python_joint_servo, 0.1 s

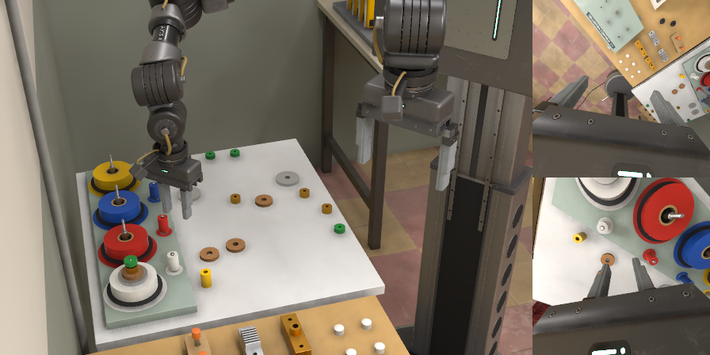R joints 76 49 -98 87 -71 -8 -60, 515 -396 126, 0 0 -100, 13 -99 0, 38. L joints 126 6 -126 73 -71 43 152, 603 142 468, 0 0 -100, 0 -100 0, 110. Torso joints 934. Base. Camera 1431 542 1041, -66 -51 -54, -60 80 -3
right.servo_j([1.335, 0.847, -1.718, 1.518, -1.237, -0.138, -1.041])
right.gripper.move(0.038)
left.servo_j([2.196, 0.110, -2.203, 1.270, -1.242, 0.751, 2.654])
left.gripper.move(0.110)
torso.move(0.934)
base.move(0.000, 0.000, 0.000)

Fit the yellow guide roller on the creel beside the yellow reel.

right.servo_j([1.319, 0.736, -1.695, 1.475, -1.258, -0.157, -0.896])
left.servo_j([2.197, 0.111, -2.201, 1.273, -1.243, 0.749, 2.657])
